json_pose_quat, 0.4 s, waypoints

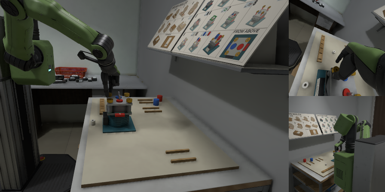R 483 -304 967, 1 -1 -100, 26 97 0, 22, tips 11 19 125, 15 69 125, 6 44 74, -10 40 66. Base. Camera 554 -1061 1193, 11 95 -30, 99 -9 7
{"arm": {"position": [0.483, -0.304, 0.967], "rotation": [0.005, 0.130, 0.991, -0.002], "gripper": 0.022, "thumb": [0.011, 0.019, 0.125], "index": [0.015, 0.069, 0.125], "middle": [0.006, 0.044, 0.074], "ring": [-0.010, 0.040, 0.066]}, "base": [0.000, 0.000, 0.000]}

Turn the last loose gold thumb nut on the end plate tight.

{"arm": {"position": [0.480, -0.325, 0.966], "rotation": [-0.009, 0.110, 0.994, 0.012], "gripper": 0.017, "thumb": [0.015, 0.025, 0.124], "ring": [-0.010, 0.041, 0.065]}, "base": [0.000, 0.000, 0.001]}
